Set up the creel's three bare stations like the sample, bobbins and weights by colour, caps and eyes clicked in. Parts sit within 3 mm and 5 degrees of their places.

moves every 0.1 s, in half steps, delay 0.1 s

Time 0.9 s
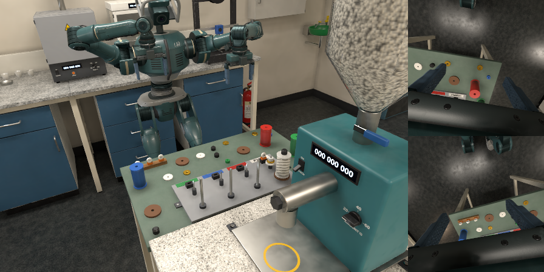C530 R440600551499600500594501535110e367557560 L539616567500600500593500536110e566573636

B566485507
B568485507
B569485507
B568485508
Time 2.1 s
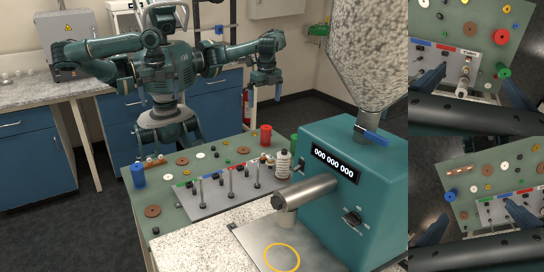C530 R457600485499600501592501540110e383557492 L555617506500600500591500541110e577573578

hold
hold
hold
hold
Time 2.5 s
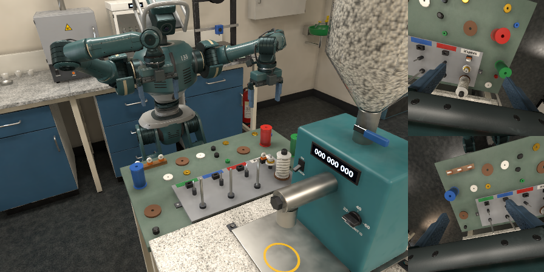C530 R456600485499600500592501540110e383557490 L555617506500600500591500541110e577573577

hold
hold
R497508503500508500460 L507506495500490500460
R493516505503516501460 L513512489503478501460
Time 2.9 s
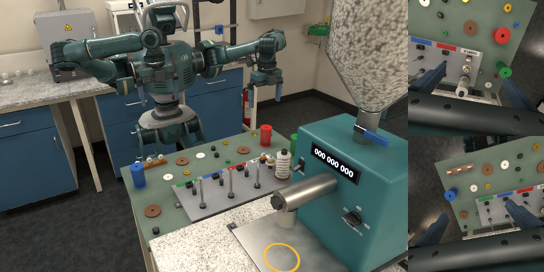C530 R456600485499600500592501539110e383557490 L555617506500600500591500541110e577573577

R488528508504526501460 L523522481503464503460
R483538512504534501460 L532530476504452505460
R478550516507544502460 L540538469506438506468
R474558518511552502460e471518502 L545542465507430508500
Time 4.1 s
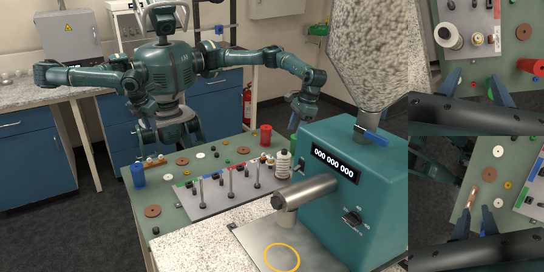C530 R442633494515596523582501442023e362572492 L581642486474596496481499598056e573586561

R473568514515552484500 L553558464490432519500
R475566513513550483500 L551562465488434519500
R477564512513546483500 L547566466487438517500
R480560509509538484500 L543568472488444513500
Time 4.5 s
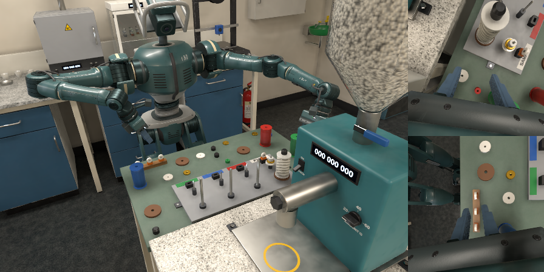C530 R437648497536590524555500416023e347584501 L592654479468591474437500578056e572596559

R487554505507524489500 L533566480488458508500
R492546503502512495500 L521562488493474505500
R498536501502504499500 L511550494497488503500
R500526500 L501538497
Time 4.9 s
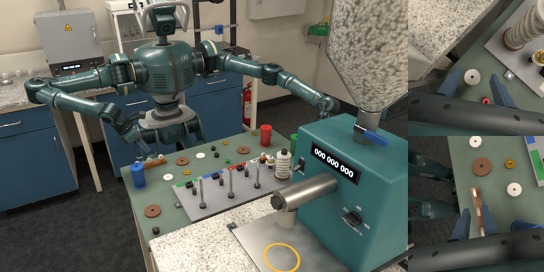C530 R434658498545587521541501409023e340592508 L598667476471587460419500558056e572605559

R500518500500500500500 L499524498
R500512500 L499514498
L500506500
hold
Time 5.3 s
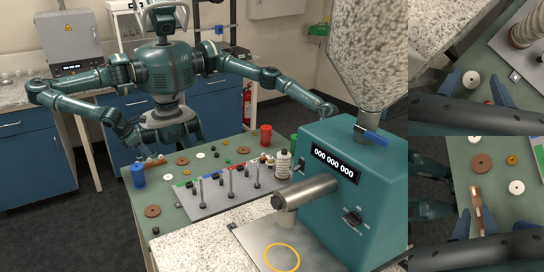C530 R434662498545587521541501409023e341592507 L598672476471587460419500558056e569608556

hold
hold
L509494501500494500500
L520488501500488500500
L534484505499478498500
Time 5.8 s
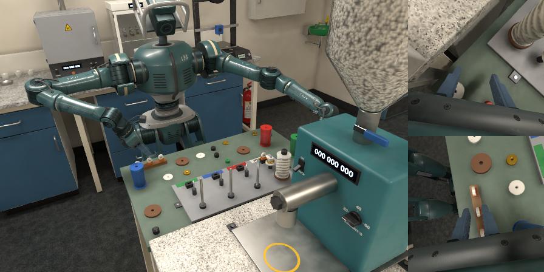C530 R434662498545587521541501409023e341592507 L598672476472587460418500557056e570608557

L541484507499472498500
L543490508500472500500
L536500504500476500500
L520514501500484500500
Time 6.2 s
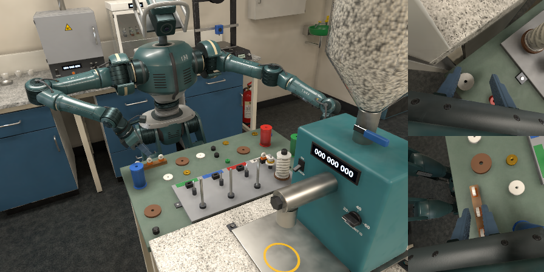C530 R434662498545587521541501409023e341592507 L607669477481587455408500540056e572606560

L507522502
L502520499
L500514500
L500506500
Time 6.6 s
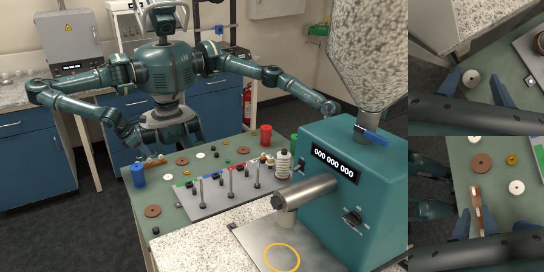C530 R434662498545587521541501409023e341592507 L609672478483587454406500535056e572608560

hold
hold
hold
R502516499 L506508498
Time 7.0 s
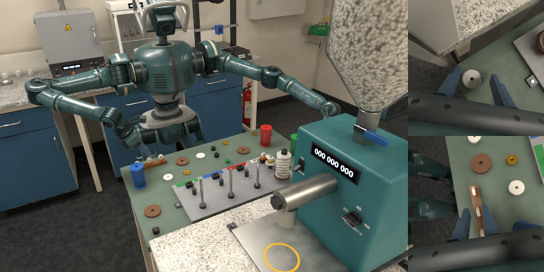C530 R434662498545587521541501409023e341592507 L609673478483587454406500535056e571609560

R504532501 L510516499
R504538501 L508522499
R502534499e506518492 L503520501e470514468
R500526500 L499514503e481510481
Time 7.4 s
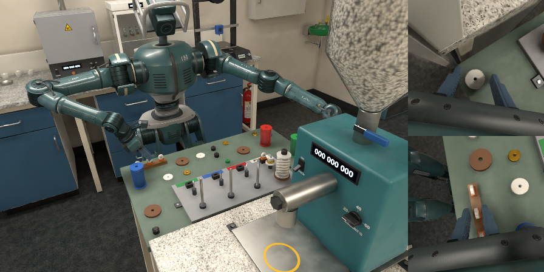C530 R435669498545587521541501409023e343594505 L610676477483587454406500535056e565612553

R500518500 L501508502e494504494
L500504500
hold
hold
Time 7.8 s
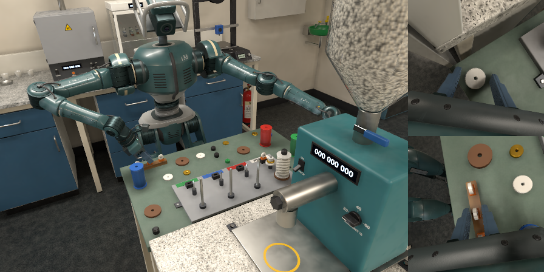C530 R435671498545587521541501409023e343595504 L610677478483587454406501535056e565613552

R498500501500500500477 L500500500500500500460
L500500500500500500460
R500500500 L500500500500500500460
L500500500500500500460
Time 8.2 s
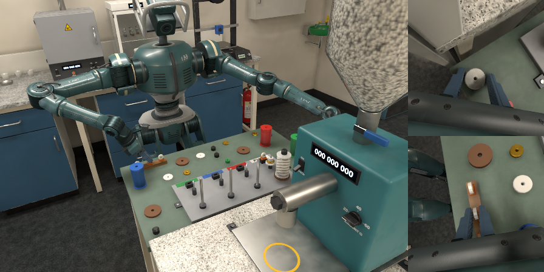C530 R435671498545587521541501409009e343595504 L610677478483587454406501535040e564613552

L500500500500500500490
L500500500500500500490
L500500500500500500490
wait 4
R500490500 L502484499e519486519
R500478500 L502466499
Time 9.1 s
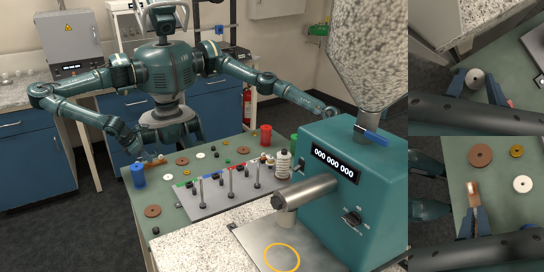C530 R435671498545587521541501409007e343595504 L610677478483587454406501535039e564613552

R505466496 L500436500
R511462490 L492418501
R527462475 L476402498500498500500
R542466462 L456398496501496502500
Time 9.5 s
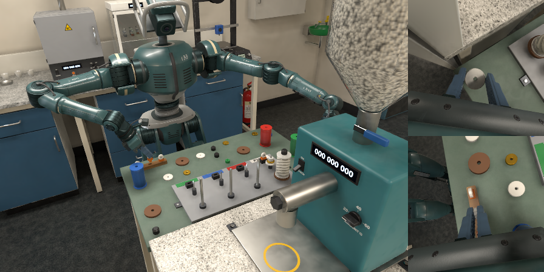C530 R437664497545587521541501409007e343594505 L609664477484587454406501535039e573604560

R558470449 L432402494501494502500
R566476440 L413416493501492502500
R571480437e571480443 L397434492500490500500
R573486436e575484448 L388448491500490500500
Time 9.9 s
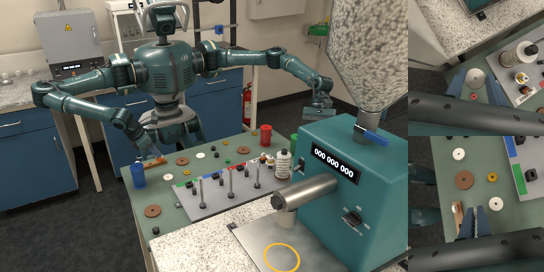C530 R451658484544587521541501409007e357590492 L592643476487587452404501529039e579588574

R575490435e579486453 L381460489501490502500
R573494436 L380474490501488502500
R572498434 L377486489501488502500
R569504437 L377498489501488502500
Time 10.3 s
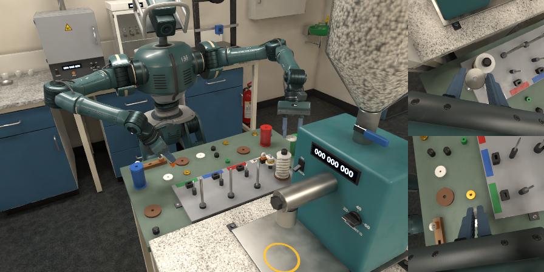C530 R464656472544587521541501409007e369588485 L571637473490587451402501522039e579582575

R562512446 L380512490501488502500
R550516457 L382526491501490502500e476478456
R534524469 L391542492500490500500e471484449
R519526481 L406558493500490500500e470496447
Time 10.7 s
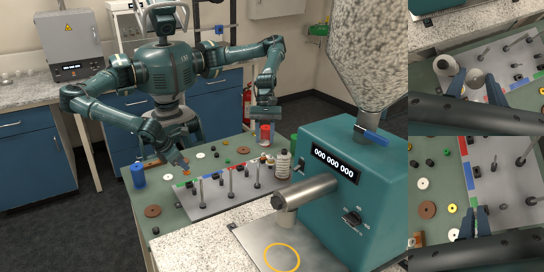C530 R476658462544587521541501409007e384591480 L546640471493587451401500514039e575577568

R508528493 L435566496e476510456
R503520497 L461562497501496502500
R500514500500500500500 L483552500
R500508500 L496538499
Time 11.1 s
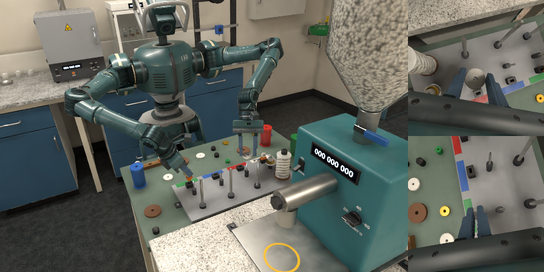C530 R478664460545587520541501409007e388594479 L533654469495587451400500510039e570579558

L500524500
L500514500
hold
hold
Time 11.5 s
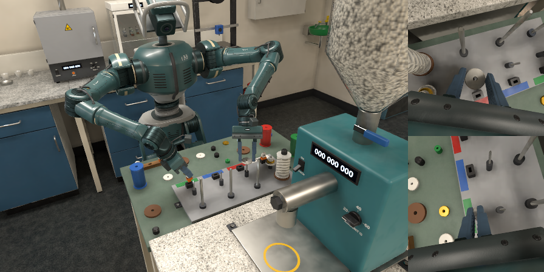C530 R478664460545587520541501409007e388594479 L533658469495587451400500510039e570581557

hold
R497500497
R496502495
R497510497
R499518498
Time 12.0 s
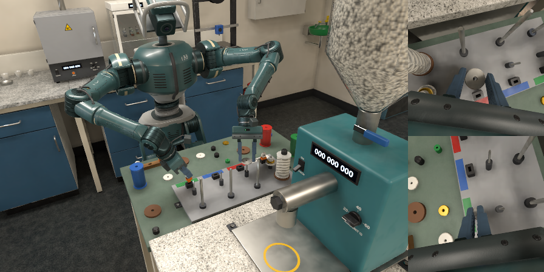C530 R478664460545587520541500409007e388594479 L533658469495587451400500510039e570581557

R500526500
R500528500
R500530500
R498536501
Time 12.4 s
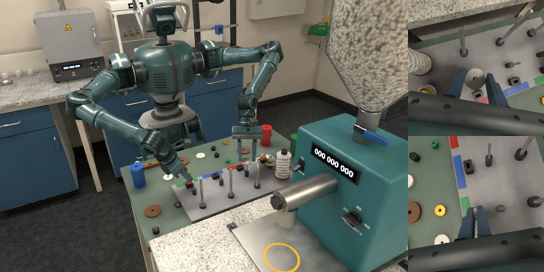C530 R478668459545587520541500409007e389596478 L533658469495587451400500510039e570581557

R498542501
R498544501
hold
R498544501499500504500
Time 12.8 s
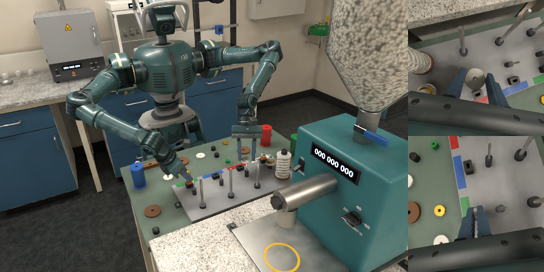C530 R478668460547586520541500409007e388597479 L533657470495587450400500510039e569581557

R498534501 L502504495
R498524501
R500512500
R500502500
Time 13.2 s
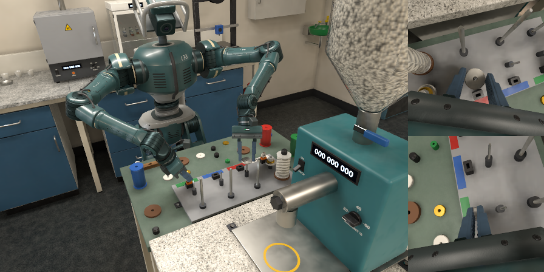C530 R478668460547586520541499409007e388597479 L533658470495587451400500510039e570581557

R500498500
R500496500
hold
hold
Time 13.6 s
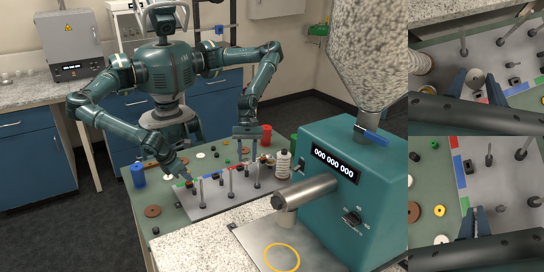C530 R478668460545587520541500409007e388597479 L534658469495587451400500510039e570581557

hold
hold
L499500503
hold
L501500502
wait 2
L501504502
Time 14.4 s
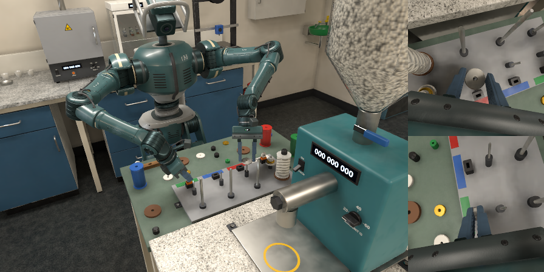C530 R478668460545587520541500409007e388597479 L533658470495587451400500510039e570581557

L503508501497500499500
L503514501
L500520500
L498528501
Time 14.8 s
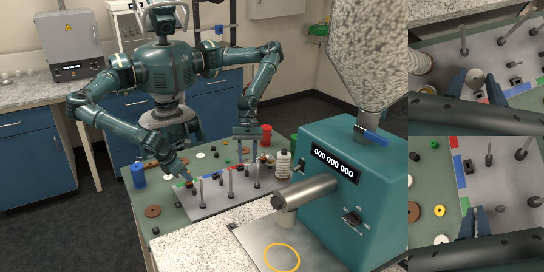C530 R478668460545587520541500409007e388597479 L534660470496586450401501510039e570582557

L500534500
L500534500
L500530500
L501522502
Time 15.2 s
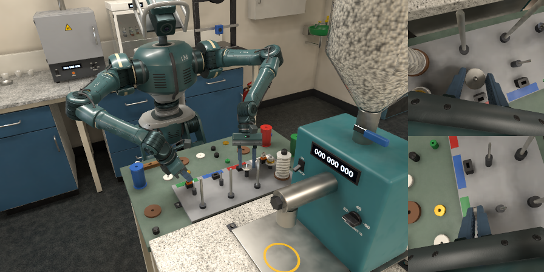C530 R478668460545587520541500409007e388597479 L534666469496586450401501510039e569586556

L501512502
hold
hold
R500496500501500502513 L500504500502500499512
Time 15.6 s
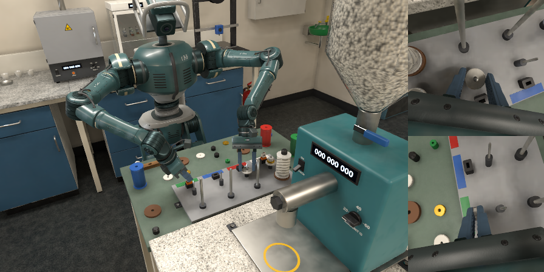C530 R478668460545587520541500409007e388597479 L534669470496586450401501510039e569587555

hold
L500502500500500500500
hold
R498494501 L500492500
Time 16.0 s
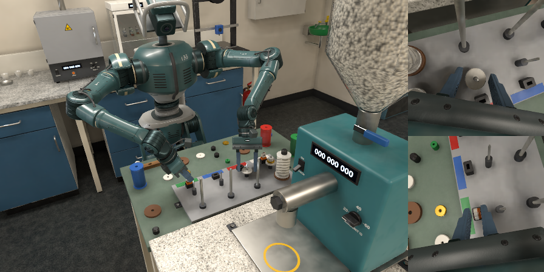C530 R478667459545587520541501409020e389596478 L534669470496587450400501510051e569588555

R498478501 L501480502
R496462512500502500500 L497464510e503474509
R492454532499506498500 L491450522
R488462562500510500500 L484438540
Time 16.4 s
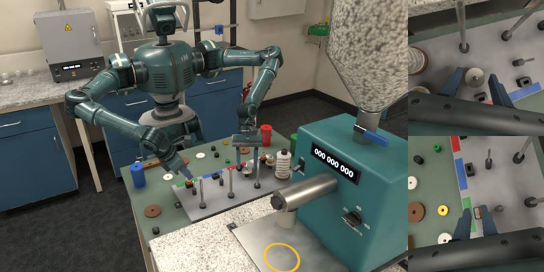C530 R477663460545587520540501408020e387594479 L534666470496587450401501510051e570585556

R485478588500516500500e460458514 L480432556
R482498604500518500500 L475430568
R480516611500518500500 L472432576e516458552
R479528609500518500540 L471438578e514460550
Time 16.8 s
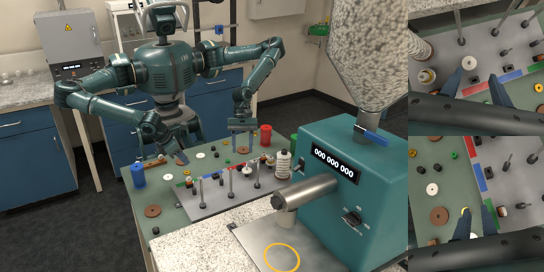C530 R474659476547587515531500405020e379586481 L529652481496586450400501510051e573577565

R480536605502518499540 L471448574
R483536589502514499540 L476460564503500501505
R488536568503510501540 L480472552
R492532543503508501540 L486482539
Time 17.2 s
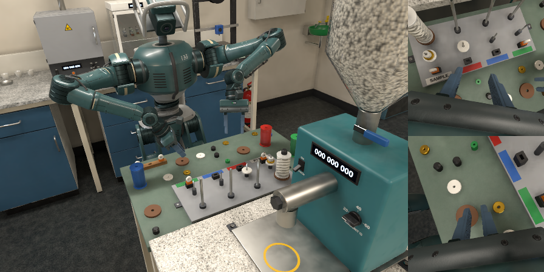C530 R470666497548587508519499402020e378584482 L523641496496586450400501510055e576571575

R497530522500504500540 L489490529500500500500
R498524507500502500540 L492498520
R501518502500500500534 L495504510
R500510500
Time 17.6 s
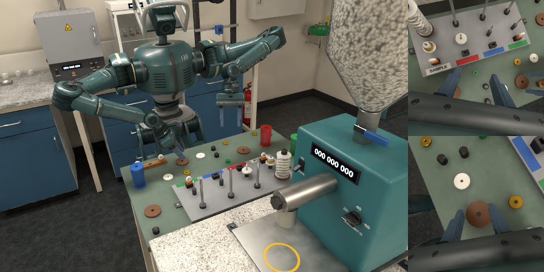C530 R469672503548587507515499401051e379589481 L521638502495586450400500510056e577570578

hold
R499502498
hold
hold
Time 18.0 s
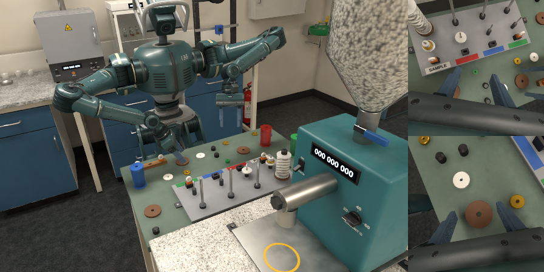C530 R469673503548587507516499401076e379590481 L521639503495586450400500510056e577570578

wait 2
R501512497
R501524497
R501526497
R499516498
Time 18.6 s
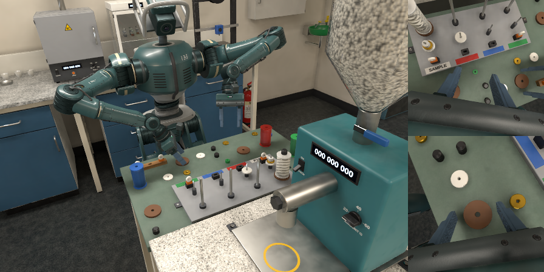C530 R469676503548587507516499401076e380593481 L521639503495587450400500510056e577570578

R500508500
R500502500498502501500
Re504496499
R500500500500500500460
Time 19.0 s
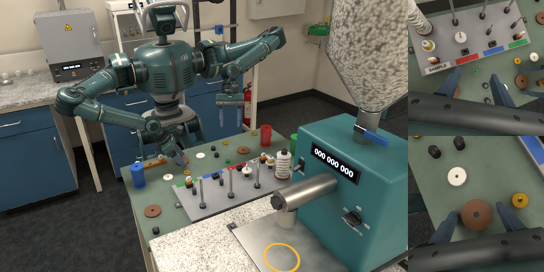C530 R469678503548587507515499401076e380594481 L521639503495587450400500510056e577570578

R500500500500500500460
R500500500500500500460
R500500500500500500460
R500500500500500500490
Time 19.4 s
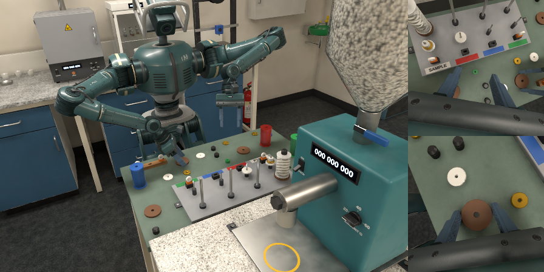C530 R469678503548587506515499401058e380593480 L521639503495587450400500510056e577571578

R500500500500500500490
R500500500500500500490
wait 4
R501484496 L491506503
R504466488500502500500 L481512507e492494484
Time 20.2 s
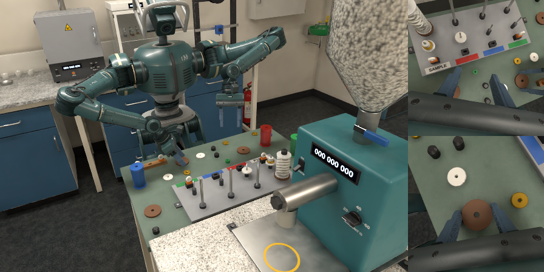C530 R469678503548587506515499401058e380593480 L521639503495586450400500510056e577571578

R511448466500506500500 L469522509
R517440441500512500500 L460530512
R524436417500516500500 L446540515
R529434403500520500500 L436546516
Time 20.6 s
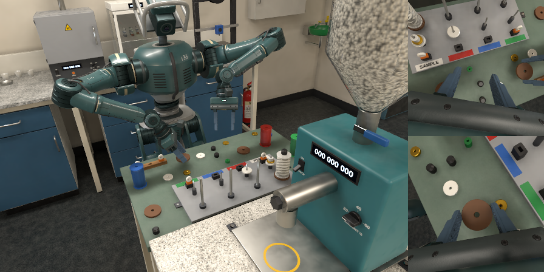C530 R472667494549587503509499400058e379586481 L514644505495586450400500510056e575570573

R531436396500522500500e511466502 L430554518
R532438393500522500500e519472500 L431558520
R531440391500522500500 L433560520
R531444389500524500500 L438560518e453546428
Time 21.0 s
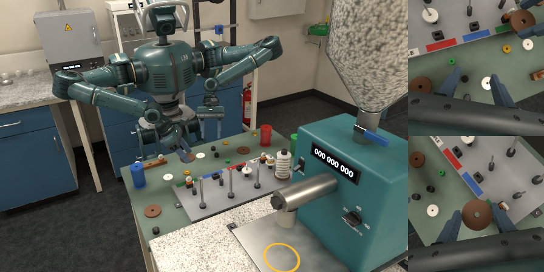C530 R479652470549587495492499400058e382579482 L497657509495586450400500510056e566578553

R531448389500524500500 L450558514e453546440
R533450389498524501500 L464552511e466542457
R531456389498524501500 L477544508
R530464394497522499500 L489536504
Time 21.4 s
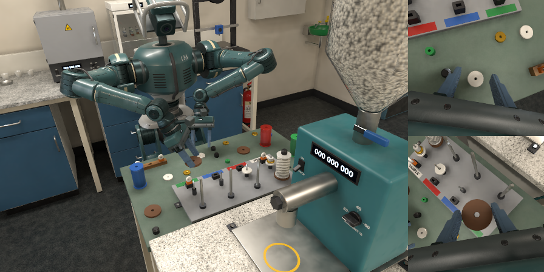C530 R485642450547587488477499403058e389578481 L489667511495586450400500510056e560585545

R527478408499520498500 L496528501
R521492427500516500500 L500520500
R513508453498510501500 L500512500
R505522479 L500508500
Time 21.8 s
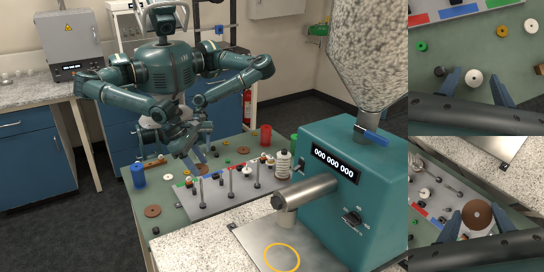C530 R490638432546587482465499406058e400579479 L488672511495586450400500510056e558591543

R502524493
R499516498
L500500500
hold
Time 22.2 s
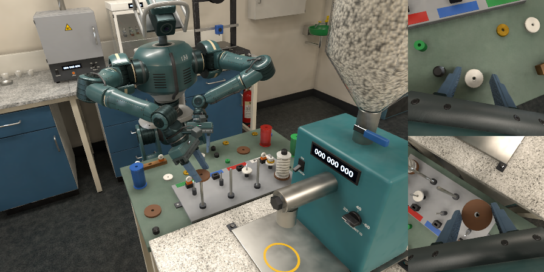C530 R490642430546587481464499407058e402582478 L488673511495586450400500510056e558592542

hold
R500504500 L500512500
R498510501 L500524500
R498518501 L501526502e496512495
R500522500 L501516502500500500460e497508497
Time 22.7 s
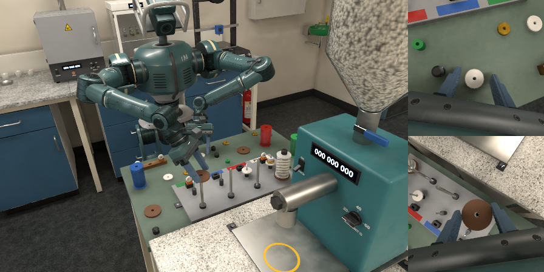C530 R490643431546587481464499407058e402582478 L488675511495586450400500510056e558594542

R500534500 L500508500500500500460e499506498
R500548500 L500504500500500500460e502504499
R500566500 L500500500500500500460
R500578500 L500500500500500500490
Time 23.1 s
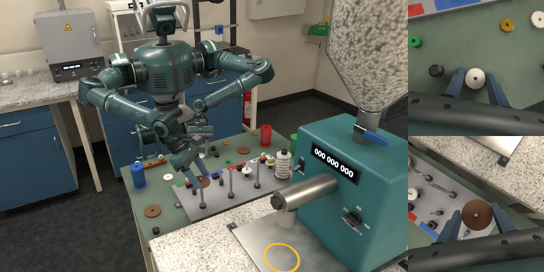C530 R490650430545587481464498407058e402585478 L489678511495586450400500510040e558595542

R498580501 L500500500500500500490
R498574501 L500500500500500500490
R500558500
R500542500
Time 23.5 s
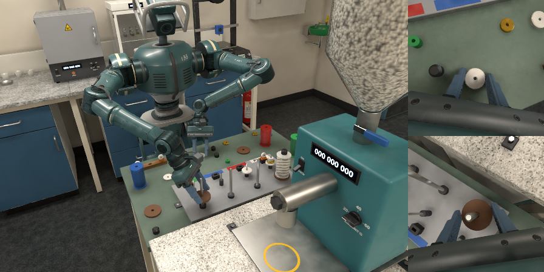C530 R490666430545587481464498407058e404594477 L489678511495586450400500510039e558595542

R500524500e508504499
R500514500e506500500 Le499502498
R500504500
hold
